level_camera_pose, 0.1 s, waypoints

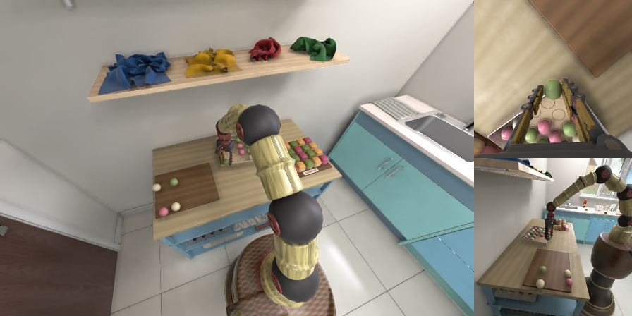R -66 793 625, -1 100 -1, -91 0 41, 43. Base. Camera 1742, 0 77 63, 100 0 0
R484698406499600499409500541043 B500500500

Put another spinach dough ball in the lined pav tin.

R499699417500600500408501539042
